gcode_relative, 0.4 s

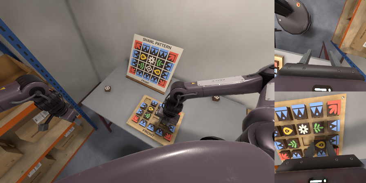R 313 -246 864, 0 0 -100, -73 -68 0, 39. L 435 243 943, 0 0 -100, 59 80 0, 60. Base. Camera 126 -20 1518, 56 -17 -81, -28 -96 0

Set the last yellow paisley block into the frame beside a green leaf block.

T1 G91 G1 X-0.9 Y0.8 Z-0.4 A-0.1 B0.0 C0.4 S28.8
